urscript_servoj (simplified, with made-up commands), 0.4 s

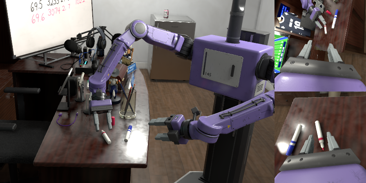R joints 118 31 13 78 40 -43 85, 631 -256 38, 33 59 -73, 87 -49 0, 45. L joints 94 30 65 65 18 -59 24, 640 35 149, 8 -93 -34, -30 31 -90, 54. Torso joints 659. Camera 1464 653 690, -70 -61 -36, -67 74 5
right: servoj([2.0658, 0.5358, 0.2200, 1.3562, 0.7045, -0.7590, 1.4816])
right: rq_move(133)
left: servoj([1.6467, 0.5299, 1.1344, 1.1270, 0.3228, -1.0289, 0.4117])
left: rq_move(109)
set_torso([0.659])

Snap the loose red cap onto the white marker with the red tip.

right: servoj([2.0095, 0.5317, 0.2461, 1.3292, 0.7118, -0.7365, 1.4504])
left: servoj([1.6463, 0.5296, 1.1346, 1.1262, 0.3233, -1.0300, 0.4118])
